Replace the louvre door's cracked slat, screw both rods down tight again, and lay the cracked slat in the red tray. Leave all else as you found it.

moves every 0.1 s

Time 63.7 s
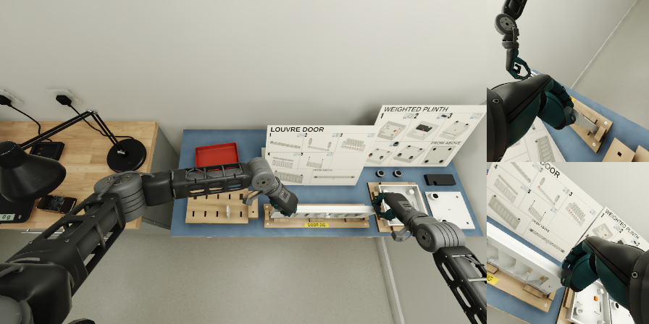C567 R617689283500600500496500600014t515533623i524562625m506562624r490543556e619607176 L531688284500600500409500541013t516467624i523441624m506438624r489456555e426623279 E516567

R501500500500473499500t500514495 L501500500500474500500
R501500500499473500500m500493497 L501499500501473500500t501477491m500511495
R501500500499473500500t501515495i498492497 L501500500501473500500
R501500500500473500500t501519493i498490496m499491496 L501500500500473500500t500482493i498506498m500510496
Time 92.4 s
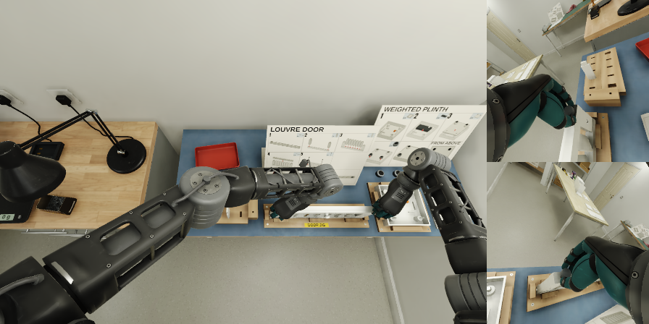C567 R618687283500600500444500417015t515531624i524561625m507560625r490543556e607608228 L532688284500600500585500553018t515470625i524437626m506437626r490460566e477606274 E516567

L500500500500493500500t501483494i499509497m500508496r500500498
L500499500500485500500t502482494i499510497m500508496r500500497
L500498501500478500500m500508497
L499497501500474500500t503480493i498511496m499510496r500500497
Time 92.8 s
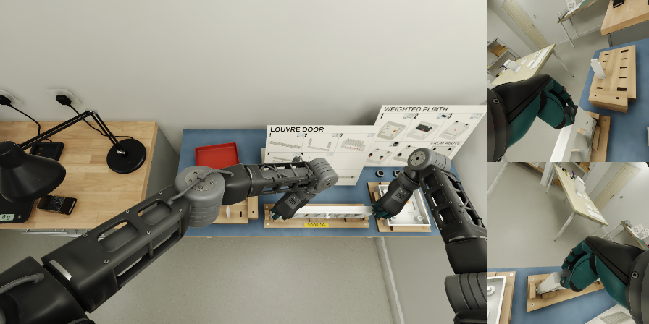C567 R618687283500600500444500417015t515531624i524561625m507560625r490543556e607608228 L532688285500600500569500572014t513467624i524439625m506438625r490460563e475607275 E516567

L499498501500473500500t504481493r500500497
L500498500500473500500t506483494i498508497m499509496
L500499500500473500500t509484495i499506498m500509497r500500497
L500499500500473500500m500509497
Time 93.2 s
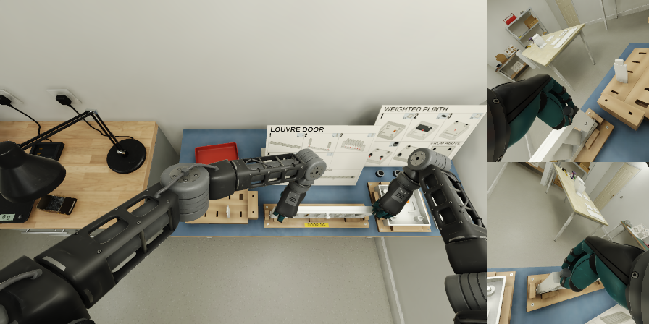C567 R618687283500600500444500417015t515531624i524561625m507560625r490543556e607608228 L531688285499600500536500593012t509467623i524441624m506437625r490460559e467610279 E516567

L500499501500473500500t512485496r500499497e475506510
L500499500500473499500t513486496i498504499
L500499500500473499500t513488497m500508497e472505509
L501500499499473499500t508490497i498502500m500508497r500499499
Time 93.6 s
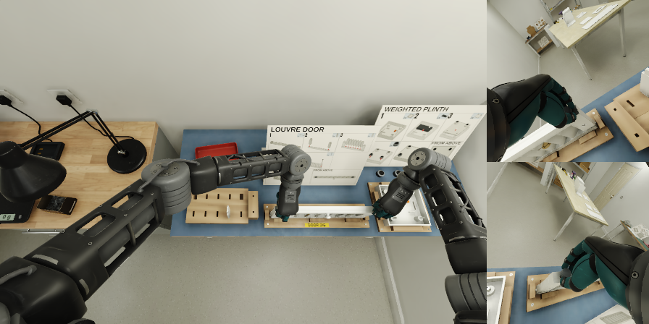C567 R618687283500600500444500417015t515531624i524561625m507560625r490543556e607608228 L531687285499600500501500600011t518465624i524443624m506436626r490459557e456613282 E516567

L503500500500473499500t501493498i499500500
Rt501512497i499495499 L503500500500473500500t496494499i500501500m500509497r500499499
L503499500500473499500t495495498m499507497r499499499
Rm499493497 L503499500500473499500t496494498i500501500
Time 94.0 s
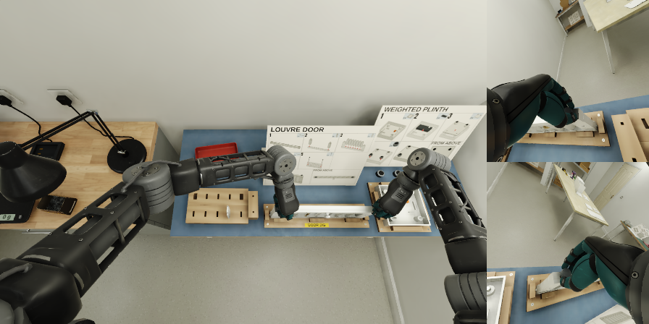C567 R618687283500600500444500417014t515531624i524561626m507560625r490543556e607608228 L531688285499600500458500591012t519467624i523443625m506437626r490457556e444617283 E516567

Rt501511497i499495498 L502500500500473499500t497495498i500498500m499505498r500499500
L503500499500473499500t498495499r500500502e474506499
Rt501509498i499496499m500495498 L502499500500473499500m500505498
L502499500501474500500t499491498m500506498
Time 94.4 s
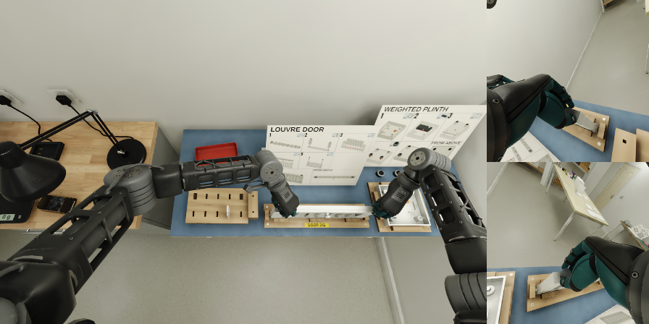C567 R618687283500600500444500417015t515531624i523561626m506559625r490543556e607608228 L531687285500600500425500567015t516469625i524440625m506438625r490457557e433619282 E516567

Rt501511497i499496499m500494498 L501500500500474500500i500501500m500505498
Rt500510497 L501500500500473500500
Rt500509498m500495498 L501499500500473500500t500492498
Rt500508498i500497499 L501499500500473499500
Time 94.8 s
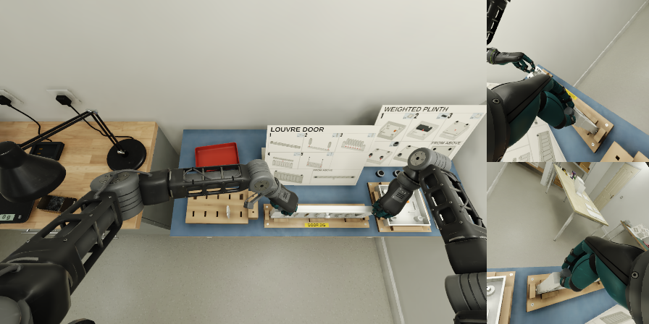C567 R618687283500600500444500417015t515530624i523561626m506559625r490543556e607608228 L532687284500600499405500533015t514469625i524440625m506438625r489457557e424622280 E516567

Rt500507498m500496498r500500501 L501500500500473499500t502494498m500504498r500501501
Rt500507498i500498499 L500500500500473500500i499501500m500503499
Rt500506498r500499502 L500499500500473500500r500501502
Rt500508498 L500500500501473500500t503491498i499503499m500504499
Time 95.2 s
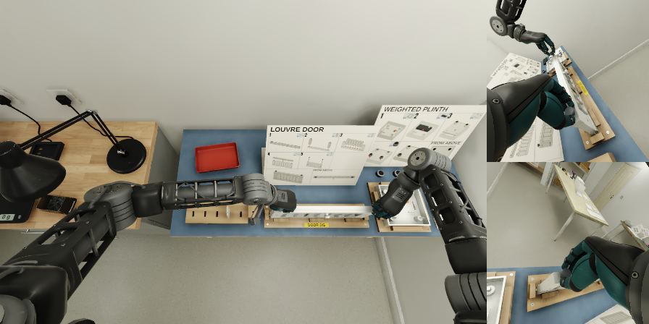C567 R618687283500600500444500417015t515530624i524561625m507560625r490542557e607608228 L532687285501600499400501493016t514469624i524439626m506438625r490458559e419627274 E516567

Rt500511497i499496499m500495498 L501500499501473501500t504488497i499505498m500505498r500500499
Rt501514496i499494498m499493497r500500499 L501500499500473501500r500499498
Rt501515496r500501498 L501500500500473500500t505488497
Rt501514496 L500500500500473500500r500499498
